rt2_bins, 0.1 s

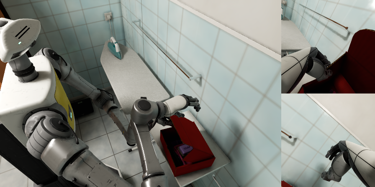R 619 -219 388, 61 -6 -79, 79 -8 61, 49, tips 13 18 134, 25 83 136, 7 84 136, -11 84 132. L 619 -114 169, 79 -43 -42, -47 -88 3, 0, tips 17 -43 134, 25 -60 135, 7 -59 136, -11 -56 132. Base. Camera 262 -620 999, 24 67 -70, 92 -39 -6

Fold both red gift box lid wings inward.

0 127 127 130 128 124 125 134 128 128 128 128 128 128 128 128 128 128 128 128 130 127 131 128 132 127 255 128 128 128 128 128 128 128 128 128 128 128 128 128 128 128
